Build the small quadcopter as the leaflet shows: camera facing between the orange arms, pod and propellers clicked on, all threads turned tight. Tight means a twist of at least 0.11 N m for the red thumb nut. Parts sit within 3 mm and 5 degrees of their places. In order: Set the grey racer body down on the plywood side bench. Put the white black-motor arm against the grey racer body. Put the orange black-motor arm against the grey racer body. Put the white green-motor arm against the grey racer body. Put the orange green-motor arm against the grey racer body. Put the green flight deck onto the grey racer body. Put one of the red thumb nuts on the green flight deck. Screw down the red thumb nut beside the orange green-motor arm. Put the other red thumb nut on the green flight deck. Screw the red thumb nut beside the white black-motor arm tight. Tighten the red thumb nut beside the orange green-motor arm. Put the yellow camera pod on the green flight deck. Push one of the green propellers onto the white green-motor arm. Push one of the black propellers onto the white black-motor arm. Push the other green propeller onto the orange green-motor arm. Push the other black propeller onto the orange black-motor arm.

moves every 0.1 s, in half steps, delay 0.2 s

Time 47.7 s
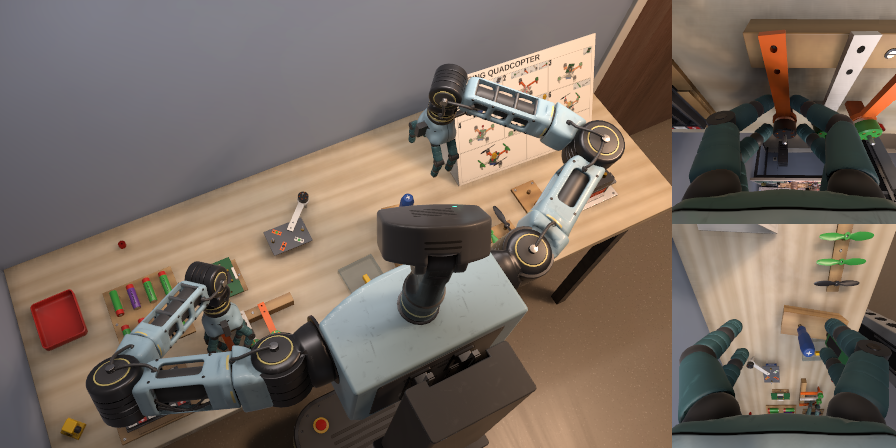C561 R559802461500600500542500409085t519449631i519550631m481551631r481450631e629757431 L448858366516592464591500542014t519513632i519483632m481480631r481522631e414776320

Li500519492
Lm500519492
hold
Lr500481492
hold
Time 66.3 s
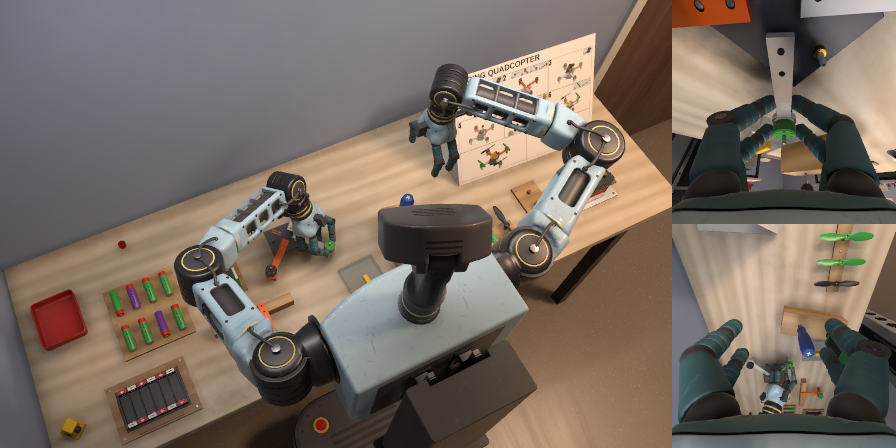C561 R560802461500600500542500409085t519449631i519550631m481551631r481450631e629757431 L499856431537591483540500592011t519513631i519486630m481481630r481520631e440785377

hold
hold
L498500496498498496500
L498502494498496494500
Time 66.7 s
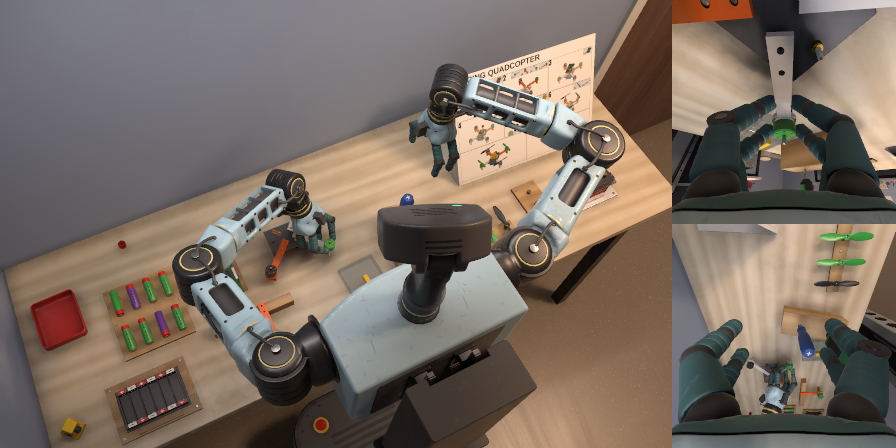C561 R560802461500600500542500409085t519449631i519550631m481551631r481450631e629757431 L499855431538591483540500591011t519513631i519486630m481481630r481520631e440785377

L498508494
L498512496
L499514498
L499514498
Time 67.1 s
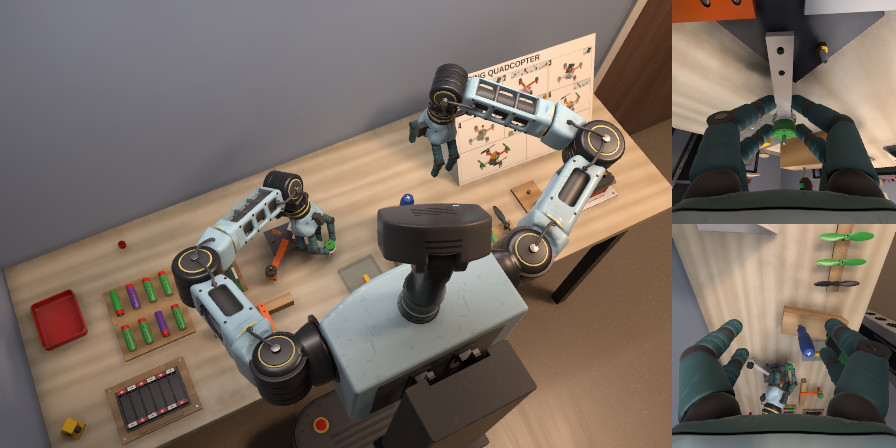C561 R559802461500600500542500409085t519449631i519550631m481551631r481450631e629757431 L499857431540590483539500592011t519513631i519486630m481481630r481520631e440786376

hold
L500506496
hold
hold
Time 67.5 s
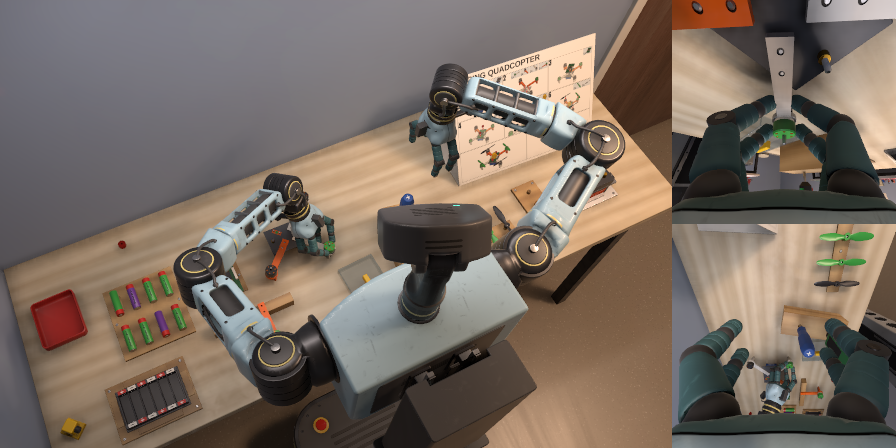C561 R560802461500600500542500409085t519449631i519550631m481551631r481450631e629757431 L499858431540590483539500592011t519513631i519486630m481481630r481520631e441786376

hold
Lt500494498i500509497m500510497r500490497
Lt500501500i500501500m500501500r500501500
Lt500502500i500498500m500498500r500502500
Lt500504500i500496500m500496500r500504500
Lt500511500i500492500m500492500r500507500
Lt500511499i500491500m500492500r500507499
L499498498t500507500i500494501m500497501r500502500
